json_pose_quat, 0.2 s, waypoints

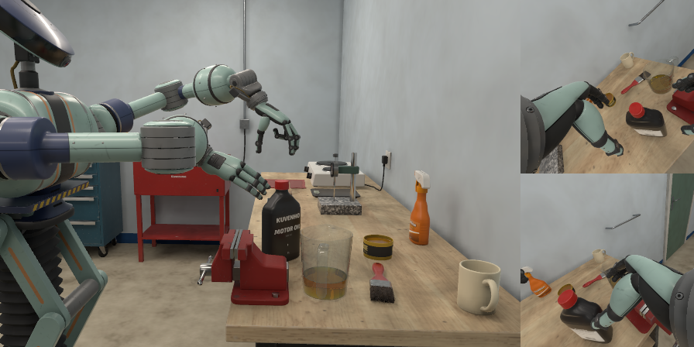R 534 145 230, 61 46 -65, 61 -79 0, 85, tips 15 -3 124, 21 97 126, 4 96 125, -12 97 122. L 590 281 305, -1 0 -100, -97 26 1, 83, tips 15 2 125, 24 -96 126, 6 -96 126, -10 -40 66. Camera 594 -943 439, -4 99 -16, 100 4 0
{"right": {"position": [0.534, 0.145, 0.230], "rotation": [0.134, -0.858, -0.294, -0.399], "gripper": 0.085, "thumb": [0.015, -0.003, 0.124], "index": [0.021, 0.097, 0.126], "middle": [0.004, 0.096, 0.125], "ring": [-0.012, 0.097, 0.122]}, "left": {"position": [0.590, 0.281, 0.305], "rotation": [0.003, 0.608, -0.794, -0.004], "gripper": 0.083, "thumb": [0.015, 0.002, 0.125], "index": [0.024, -0.096, 0.126], "middle": [0.006, -0.096, 0.126], "ring": [-0.010, -0.040, 0.066]}}

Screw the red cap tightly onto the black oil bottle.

{"done": true}
